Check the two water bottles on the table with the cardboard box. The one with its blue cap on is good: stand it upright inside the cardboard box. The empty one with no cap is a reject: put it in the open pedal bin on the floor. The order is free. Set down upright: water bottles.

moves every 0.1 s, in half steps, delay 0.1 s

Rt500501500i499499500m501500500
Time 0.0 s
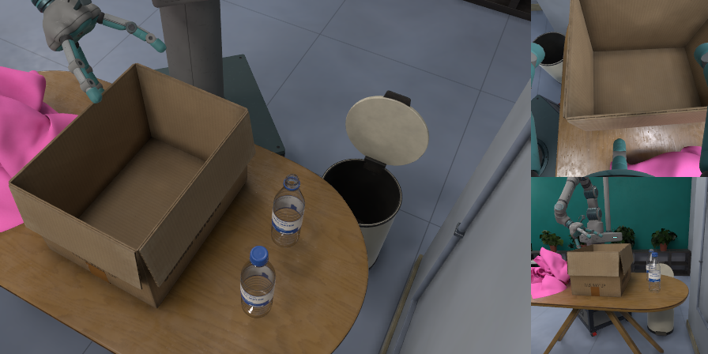C553 R433677445564563456426535443185t500394679i591553679m409553679e432547521

R500484500t500512500i490494500m510494500
R500458500
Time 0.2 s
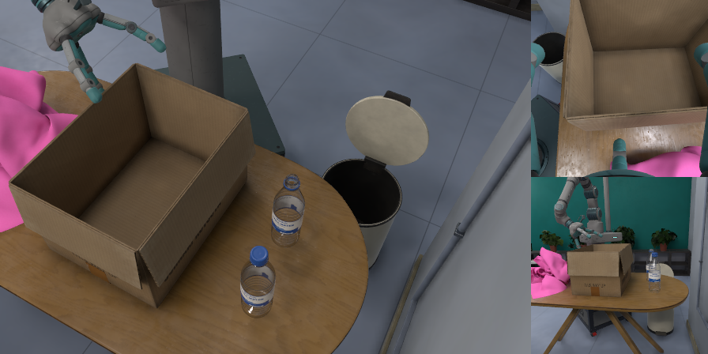C553 R433676445564563456426535443185t500398679i588551679m412551679e433547522

R504430498t500511499i491495499m509495499
R509410496t500507499i491495499m509495499
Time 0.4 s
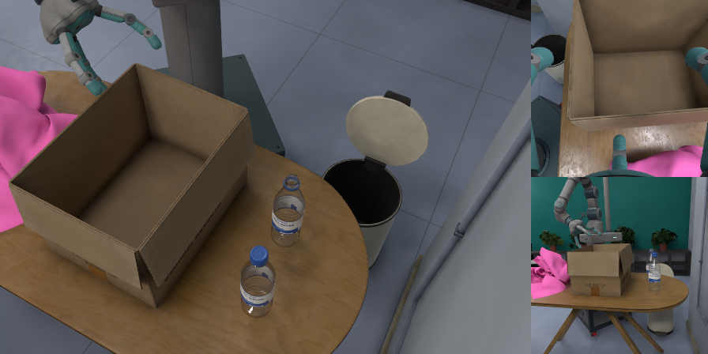C553 R433671445564563456425535443169t500406679i582547679m418547679e434545524

R522412486499496503500t500506500i490494500m510495500
R543428474499492507500t500505500i490494500m510494500
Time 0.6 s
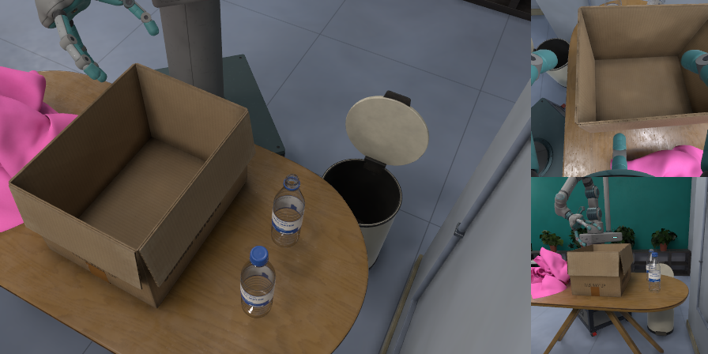C553 R435661445563563456425535443159t500410679i577544679m423544679e439541529

R566452461496488515500t500506500i489494500m511494500
R583474451494484520500t500507500i490494500m510494500
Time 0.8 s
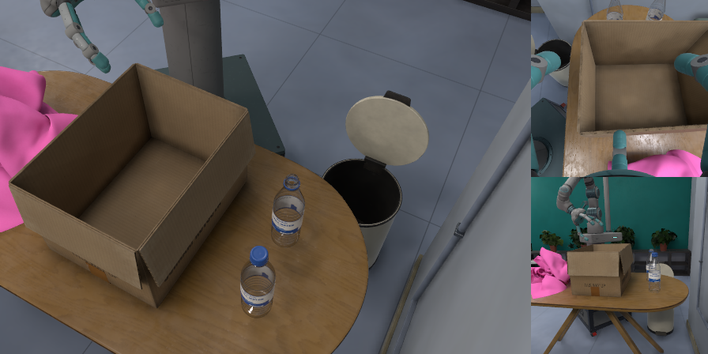C553 R442653440561567458426530439144t500414679i569540679m431540679e447538535

R590490448492482521500t500508500i490494500m510494500
R593496444492482521500t500508500i489494500m510494500
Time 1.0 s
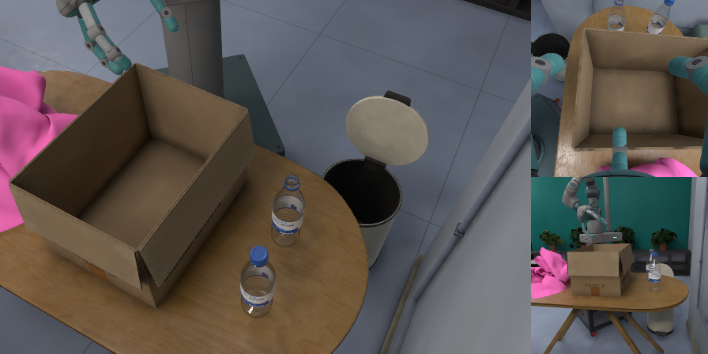C553 R452652434559571460429522433131t500419679i563536679m437537679e450537536

R595498443495482522500t500509500i490494500m510494500
R595500443493482523500t500509500i490494500m510494500
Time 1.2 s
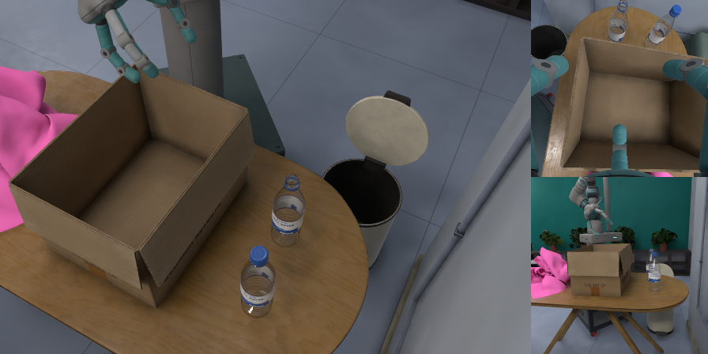C553 R460652429556574462431516430121t500423679i558533679m442534679e452537535

R595504443491482524500t500509500i490494500m510494500
R594508446491482524500t500509500i490494500m510494500
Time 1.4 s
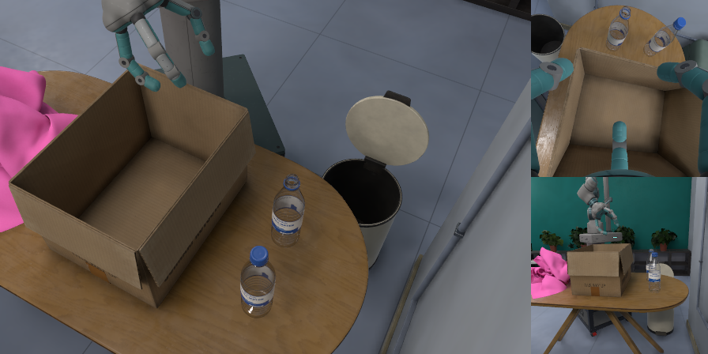C553 R470652423552578464435508424109t500429679i552530679m447530679e455537533

R594514446491480524500t500511500i496498500m504497500
R591520445491480524500t500512500i496498500m504497500
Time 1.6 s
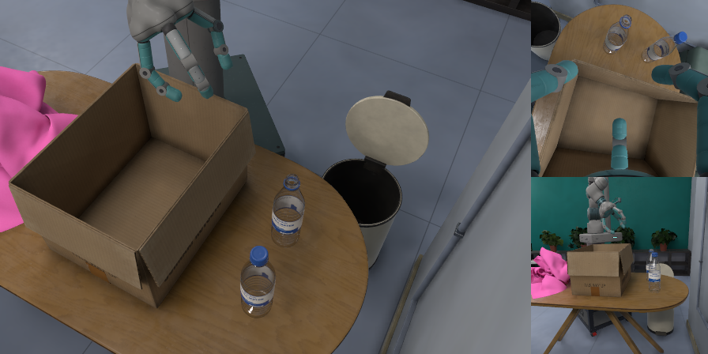C553 R481654417547581466440500420096t500434679i546527679m453527679e458537530

R589528448492484521500t500512500m503498500
R589534448495488518500t500501500m503499500
